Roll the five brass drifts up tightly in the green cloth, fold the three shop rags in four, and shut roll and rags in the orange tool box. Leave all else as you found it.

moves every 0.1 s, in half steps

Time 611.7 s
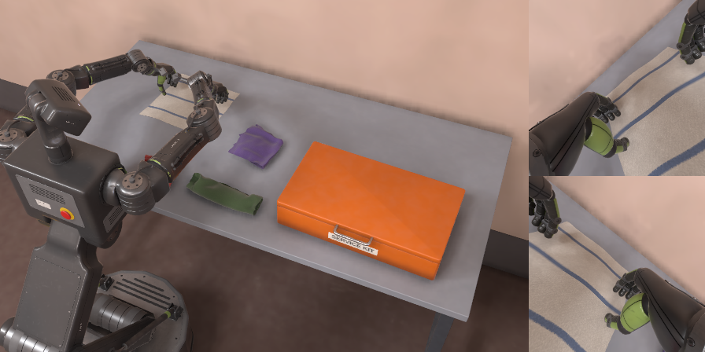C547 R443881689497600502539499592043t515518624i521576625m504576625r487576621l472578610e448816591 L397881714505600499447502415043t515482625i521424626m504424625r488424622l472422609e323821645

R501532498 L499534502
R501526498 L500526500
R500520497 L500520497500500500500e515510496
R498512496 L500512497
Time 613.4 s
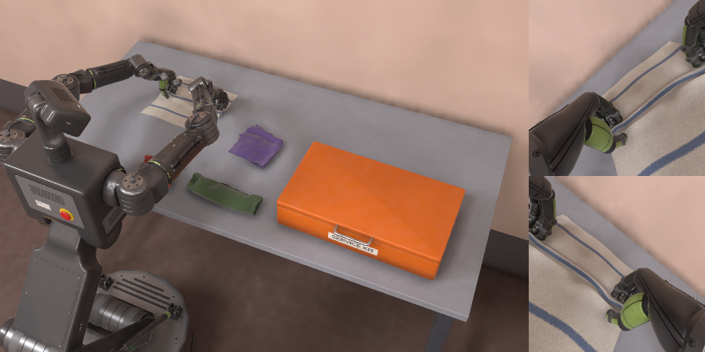C547 R443887689497600502540499592023t515526624i521563625m504564625r487565621l472570610e446820592 L397886715506600499446502416020t515473625i521438626m504437625r488437622l472434609e326825644

Rt500504500i500495500m500496500r500496500l500494500 Lt500494500i500506500m500505500r500505500l500506500
Rt500505500i500495500m500496500r500496500l500494499 Lt500493500i500506500m500506500r500505500l501506500
Rt500505500i500495500m500496500r500496500l500494499 Lt500493500i500507500m500506500r500505500l501506500
Rt500505500i500494500m500496500r500496500l500494500 Lt500493500i500507500m500506500r500505500l500506500
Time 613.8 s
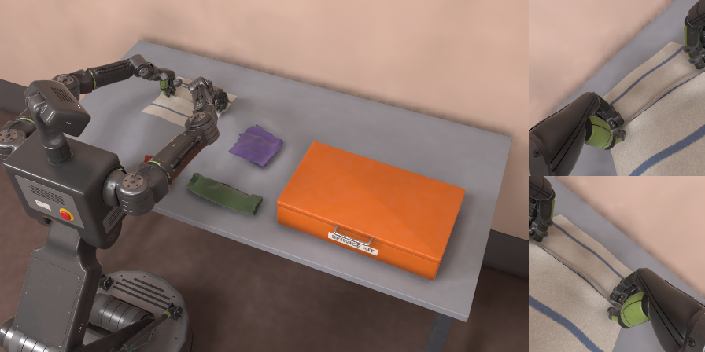C547 R443887689497600502540499592013t515531624i521557626m504559625r487560621l472562609e446820592 L397886715506600499446502416007t515467625i521445626m504444626r488443622l473442609e326825644

Rt500505500i500494500m500496500r500496500 Lt500493500i500507499m500506500r500505500l500506500
Rt500505500i500494500m500496500r500496500l501495500 Lt500492499i500508498m500506500r500505500l500506500
Rt500505500i500493499m500495500r500496500l501494500 Lt500497499m500507499r500505500l500506500
Rt500506500i500493498m500495500r500496500l500494500 Lt500490497m500503498r500506500
